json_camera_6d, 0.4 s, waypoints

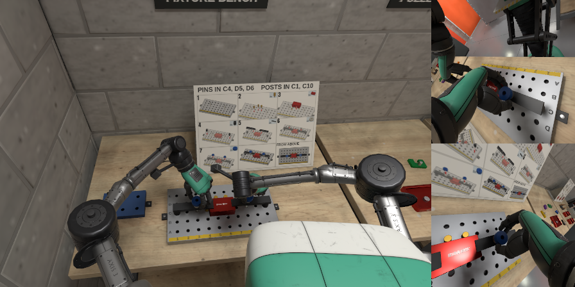R 114 181 939, -4 69 72, 59 -57 58, 34, tips 13 21 124, 24 69 126, 6 70 125, -10 43 56, -22 42 51. L -63 195 919, -4 69 72, -81 -45 38, 34, tips 16 -21 125, 24 -70 126, 6 -69 125, -10 -42 56, -22 -41 52. Base. Camera 888, 4 -70 -71
{"right": {"position": [0.114, 0.181, 0.939], "rotation": [-0.807, -0.445, 0.388, 0.590, -0.566, 0.577], "gripper": 0.034, "thumb": [0.013, 0.021, 0.124], "index": [0.024, 0.069, 0.126], "middle": [0.006, 0.070, 0.125], "ring": [-0.010, 0.043, 0.056], "little": [-0.022, 0.042, 0.051]}, "left": {"position": [-0.063, 0.195, 0.919], "rotation": [-0.586, 0.565, -0.581, -0.809, -0.445, 0.383], "gripper": 0.034, "thumb": [0.016, -0.021, 0.125], "index": [0.024, -0.070, 0.126], "middle": [0.006, -0.069, 0.125], "ring": [-0.010, -0.042, 0.056], "little": [-0.022, -0.041, 0.052]}, "base": [0.000, 0.000, 0.000]}

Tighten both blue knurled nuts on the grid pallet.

{"right": {"position": [0.114, 0.181, 0.938], "rotation": [-0.977, 0.131, -0.171, -0.213, -0.707, 0.675], "gripper": 0.040, "thumb": [0.014, 0.019, 0.124], "index": [0.024, 0.073, 0.126], "middle": [0.006, 0.073, 0.125], "ring": [-0.010, 0.041, 0.060], "little": [-0.022, 0.041, 0.054]}, "left": {"position": [-0.065, 0.195, 0.919], "rotation": [0.225, 0.708, -0.669, -0.973, 0.130, -0.190], "gripper": 0.039, "thumb": [0.015, -0.020, 0.125], "index": [0.024, -0.074, 0.126], "middle": [0.006, -0.073, 0.125], "ring": [-0.010, -0.040, 0.063], "little": [-0.022, -0.040, 0.057]}, "base": [0.000, 0.000, 0.000]}
